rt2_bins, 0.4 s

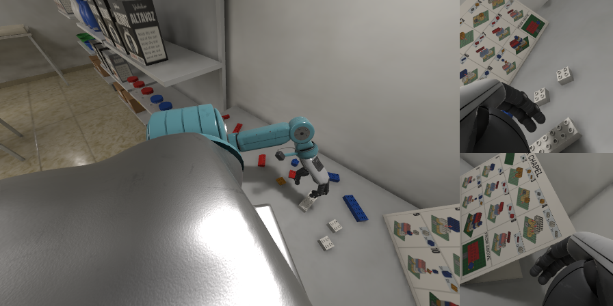R 469 -300 238, 0 0 -100, 96 29 0, 51, tips 15 14 124, 21 80 125, 4 79 125. L 410 282 93, -1 0 -100, -55 83 1, 44, tips 15 -17 124, 24 -76 125, 7 -76 125. Base. Head 78 49. Camera 91 76 583, 14 65 -75, 98 -21 0

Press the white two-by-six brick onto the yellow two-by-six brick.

0 128 128 128 128 128 128 119 128 128 128 128 128 128 128 128 128 148 114 112 128 128 113 138 128 128 128 128 128 128 128 128 128 128 128 128 128 128
